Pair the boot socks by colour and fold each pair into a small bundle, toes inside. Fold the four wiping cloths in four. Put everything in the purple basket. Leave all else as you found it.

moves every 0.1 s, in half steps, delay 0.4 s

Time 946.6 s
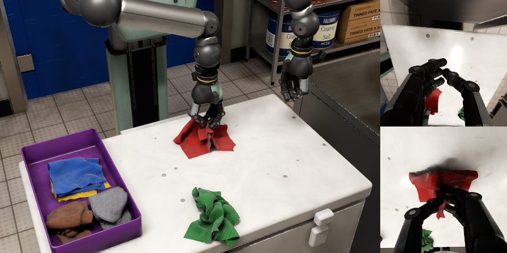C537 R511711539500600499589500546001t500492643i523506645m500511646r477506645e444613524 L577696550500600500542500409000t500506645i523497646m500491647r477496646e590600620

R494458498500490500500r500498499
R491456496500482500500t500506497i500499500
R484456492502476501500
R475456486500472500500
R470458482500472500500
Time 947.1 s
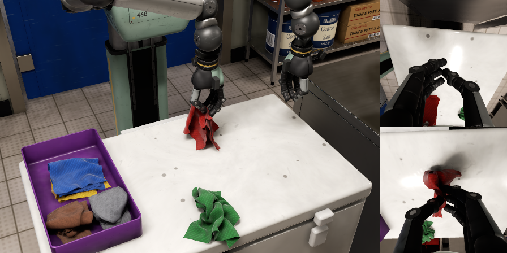C537 R511698539500600500588500548001t500493643i523506645m500511647r477505645e441600528 L577696551500600500542500409000t500506645i523497646m500491647r477496646e590600620

R465460480500472500500
R462462477500472500500e461470506
R460468476500470500500
R461472474500470500500
R458474469500472500500
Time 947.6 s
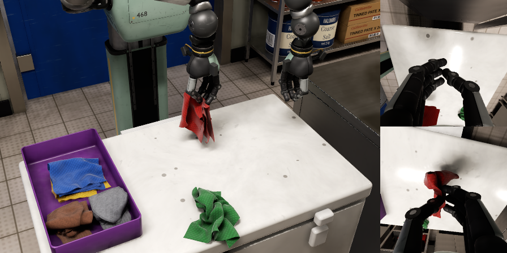C537 R507687536500600500576500565001t500493643i523505645m500511647r477505645e435594529 L577696550500600500542500409000t500506645i523497646m500491647r477496646e590600620

R456474464500472500500
R449476459500472500500
R446478456500472500500
R443480454500472500500e455488506
R440480449500472500500e456488509
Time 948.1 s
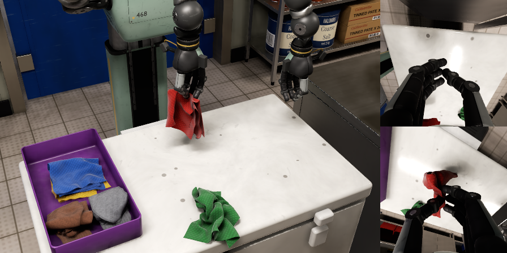C537 R496678527500600500553500585001t500493643i523505645m500511647r477505645e421587530 L577696550500600500542500409000t500506645i523497646m500491647r477496646e590600620

R440482449500472500500e458492508
R441486452500472500500e462496505
R441490452500472500500e464498503
R443494454499472502500e469500503
R441496458499474502500e471500504
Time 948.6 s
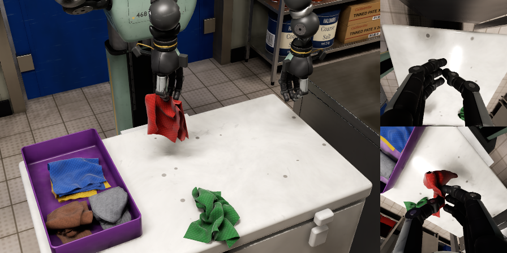C537 R481673514500600500529500596001t500493643i523505645m500511647r477505645e408585532 L577696550500600500542500409000t500506645i523497646m500491647r477496646e590600620

R441498458498476499500e468502505
R439500457498476499500e468504505
R437498457500478500500e473504504
R436498456500478500500e475504503
R437498457500478500500e478504502
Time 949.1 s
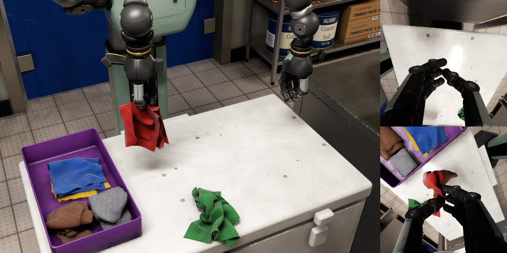C537 R467671502500600501507499600001t500493643i523505645m500511647r477505645e400584533 L577696550500600500542500409000t500506645i523497646m500491647r477496646e590600620

R440498460499478502500e482504502
R442500462499478502500e483510500
R445500466498478499500
R448498467498478499500
R457496473500478500500
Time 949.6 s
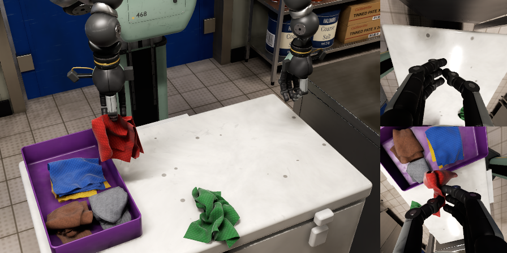C537 R450671490501600501485499599001t500493643i523505645m500511647r477505645e390585534 L577696550500600500542500409000t500506645i523497646m500491647r477496646e590600620

R461500479500480500500
R468506483499488502500
R472510485499494502500
R475520488
R478526489498498499500
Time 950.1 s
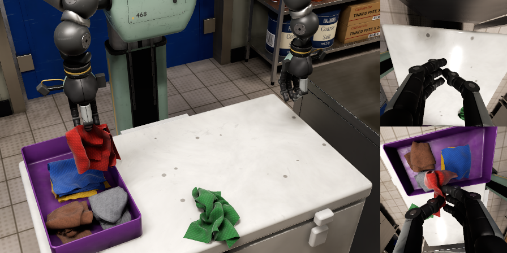C537 R436671480500600501465500594001t500493643i523505645m500511647r477505645e385587535 L577696550500600500542500409000t500506645i523497646m500491647r477496646e590600620

R479532492498498499500
R484530496500498500500
R492518499500498500500
hold
hold
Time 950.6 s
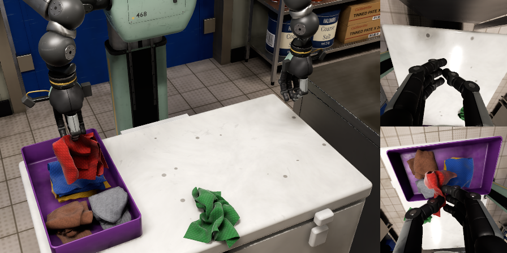C537 R428676475500600500459500591001t500493643i523505645m500511647r477505645e383590534 L577696550500600500542500409000t500506645i523497646m500491647r477496646e590600620

hold
hold
hold
R501498503
hold
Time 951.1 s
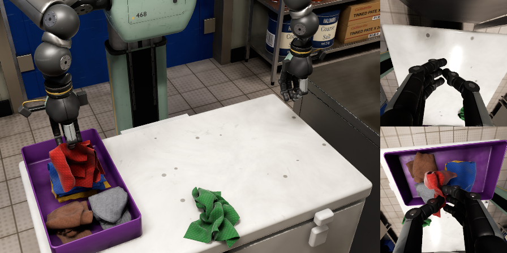C537 R426680474500600500457500590001t500493643i523505645m500511647r477505645e382592533 L577696550500600500542500409000t500506645i523497646m500491647r477496646e590600620

R500498504
R500498504
hold
hold
hold
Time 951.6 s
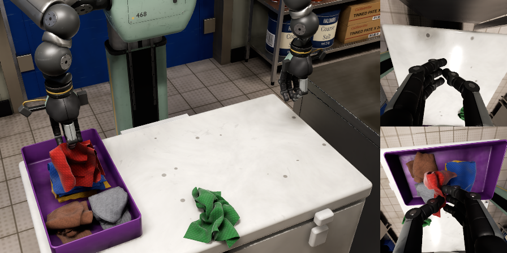C537 R426680474500600500457500590001t500493643i523505645m500511647r477505645e382592533 L577696550500600500542500409000t500506645i523497646m500491647r477496646e590600620

hold
hold
hold
hold
hold
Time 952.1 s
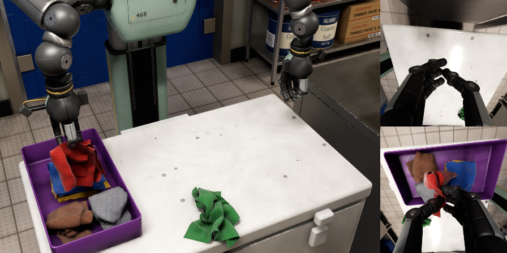C537 R426680475500600500457500590001t500493643i523505645m500511647r477505645e382592533 L577696550500600500542500409000t500506645i523497646m500491647r477496646e590600620

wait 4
R501502498491500495500
R504506495480500490500e453528505
R503510497476500489500e440542507
R501514498476500489500e441546507
R501516498476500489500e443552508
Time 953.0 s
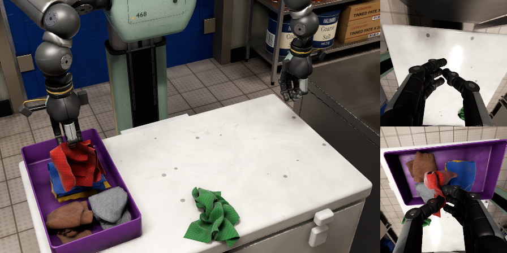C537 R426680475500600500457500590001t500493643i523505645m500511647r477505645e382592533 L577696550500600500542500409000t500506645i523497646m500491647r477496646e590600620

R502518501476500489500e447554510
R500522504478500489500e451556511
R500526506480498490500e457556511
R497532507482500491500e461556513
R497532507482500491500e465552514
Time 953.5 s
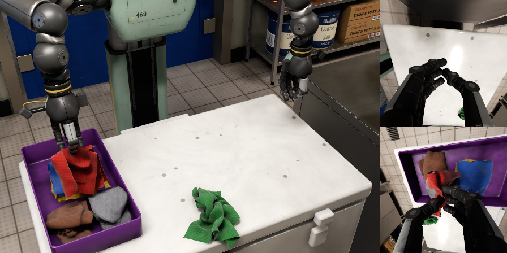C537 R427684473511597478459524588001t500493643i523505645m500511647r477505645e363605537 L577696550500600500542500409000t500506645i523497646m500491647r477496646e590600620

R496524511487500495500e472542513
R494516517493500497500
R491512524
R488510530
R488512532
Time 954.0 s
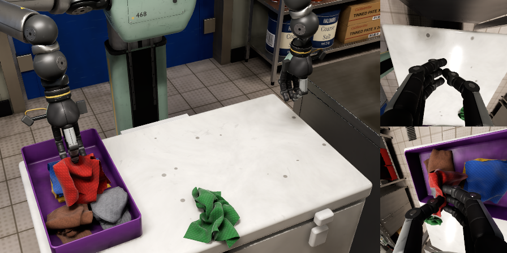C537 R427692473518591462461542582001t500493643i523505645m500511647r477505645e352619541 L577696550500600500542500409000t500506645i523497646m500491647r477496646e590600619

R486514531
R487516527
R491518524502500501500
R491518522
R491518522502500501500
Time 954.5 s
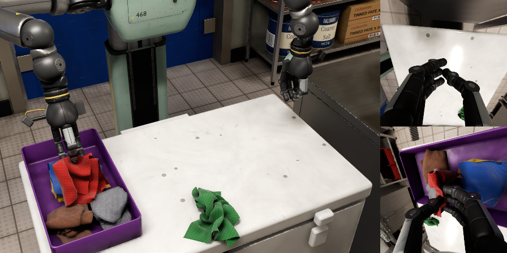C537 R424695479519590460462544581001t500493643i523505645m500511647r477505645e348623544 L577696550500600500542500409000t500506645i523497646m500491647r477496646e590600619

R491518522
R491520522502500501500
R491520524
R491520524504500501500
R491518524
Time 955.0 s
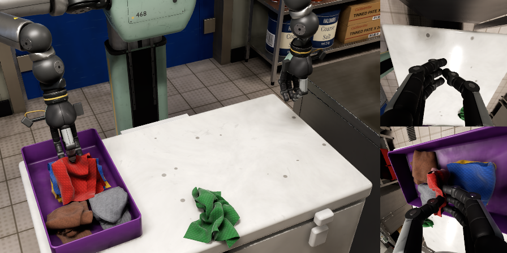C537 R421701485518590461462543582001t500493643i523505645m500511647r477505645e344627548 L577696550500600500542500409000t500506645i523497646m500491647r477496646e590600619

R489516524504500501500
R489516524
R491518524501500503500
R491518524501500503500
R490516526502500501500
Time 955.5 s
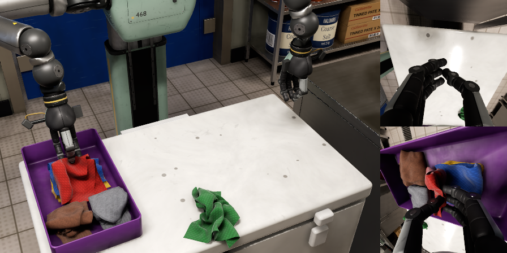C537 R419706491518591464461541583001t500493643i523505645m500511647r477505645e342631551 L577696550500600500542500409000t500506645i523497646m500491647r477496646e590600619

R488514525502500501500
R489512524502500501500
R494508517
hold
hold
